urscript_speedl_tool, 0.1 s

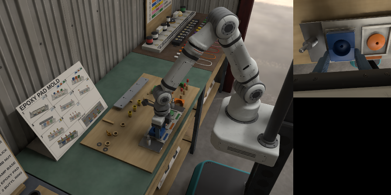R 64 927 896, 0 100 0, 44 0 90, 55. Base. Camera 986, 0 63 78, 100 0 0

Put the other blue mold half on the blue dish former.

speedl(in_tool([-0.003, 0.001, 0.001, 0.03, 0.00, 0.00]), a=5)
rq_move(92)
set_base([0.000, 0.000, 0.00])
